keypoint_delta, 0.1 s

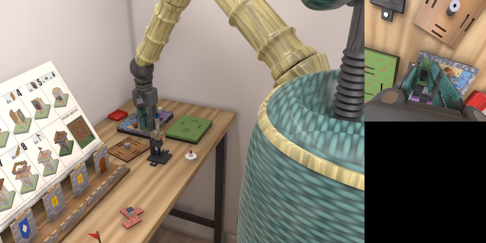R -149 709 1261, 3 100 -1, -90 3 43, 22. Base. Camera 1574, -1 49 87, 100 3 0

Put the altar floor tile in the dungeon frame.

R499495500507499497494499503
